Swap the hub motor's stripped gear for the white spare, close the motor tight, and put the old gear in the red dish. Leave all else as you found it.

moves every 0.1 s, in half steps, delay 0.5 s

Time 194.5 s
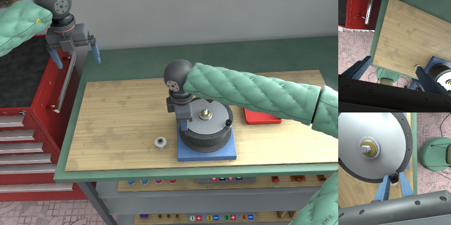C550 R498695397500600500507500400024e604632330 L418654431500600500599500511110e331618340

R499498498500390500500
R499498498500392500500e498528520
R499498498500390500500
R499498498500390500500e497526518
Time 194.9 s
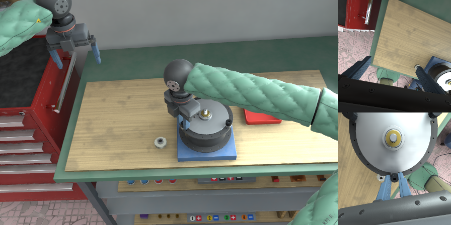C550 R498695397500600500574500432019e606636332 L418654431500600500599500511110e332618340

R499498498500392500500
R497498500500388500500e496522517
R496498498500390500500
R496498498500388500500e496522517
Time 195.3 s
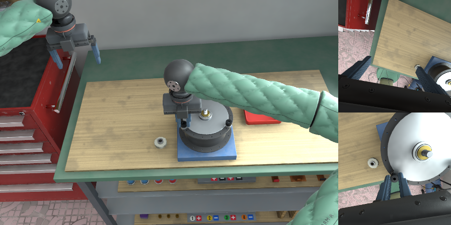C550 R498695397500600500600500509019e607642334 L418654431500600500599500511110e331618340

R496498498500392500500
R496498498500390500500e496522517
R497498497500392500500
R497498497499390498500e496520517
